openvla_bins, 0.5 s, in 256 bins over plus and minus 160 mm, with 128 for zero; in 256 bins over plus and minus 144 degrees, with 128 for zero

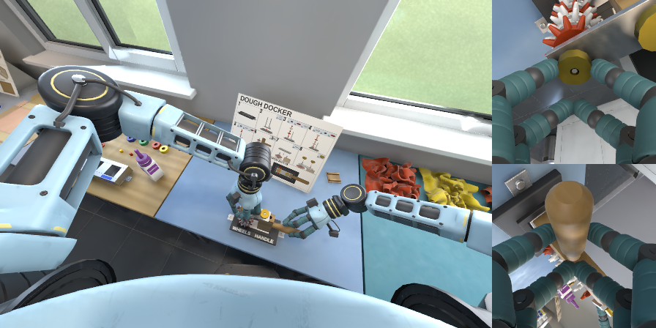R 148 213 585, -79 50 34, -26 24 -94, 20, tips 18 -20 131, 19 16 131, -19 6 130, -19 -5 131. L -14 142 536, -16 66 74, 64 63 -43, 21, tips 19 19 130, 19 -18 130, -19 -7 127, -19 6 127. Base. Camera 703, 0 -56 -83

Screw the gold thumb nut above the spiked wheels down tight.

128 128 128 128 128 128 11 128 128 128 128 128 128 128 128 128 128 128 128 126 118 134 128 153 165 14 128 128 128 128 128 128 128 128 128 128 128 128 128 128 128
